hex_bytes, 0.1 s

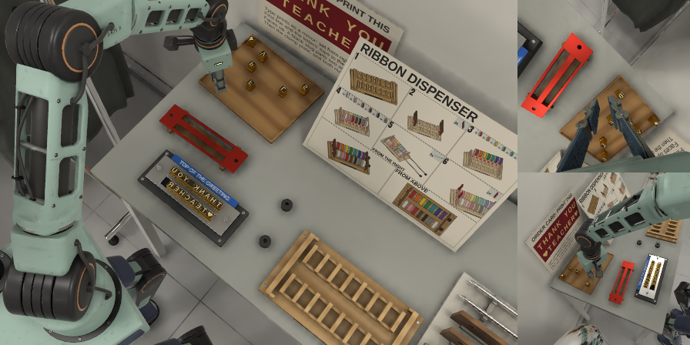R -63 1046 674, 5 100 7, -32 -5 95, 22. Camera 1129, 3 92 39, 100 -3 0

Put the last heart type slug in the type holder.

6EE8D38277E87DE678D69
